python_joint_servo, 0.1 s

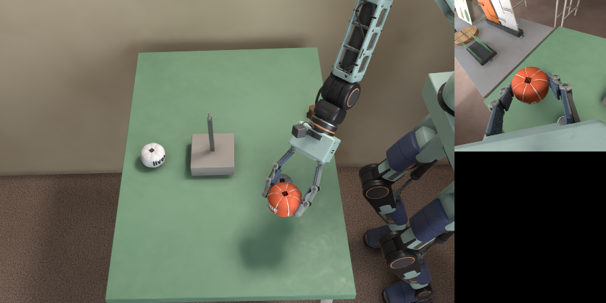R joints 27 35 42 130 -35 -17 -9, 529 210 950, 50 54 -67, 74 -68 1, 77. Torso joints 370. Camera 687 868 2030, -3 -60 -80, -100 9 -3
arm.servo_j([0.480, 0.616, 0.731, 2.267, -0.615, -0.290, -0.162])
arm.gripper.move(0.077)
torso.move(0.370)

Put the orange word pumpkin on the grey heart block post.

arm.servo_j([0.540, 0.556, 0.740, 2.236, -0.577, -0.255, -0.106])
arm.gripper.move(0.066)
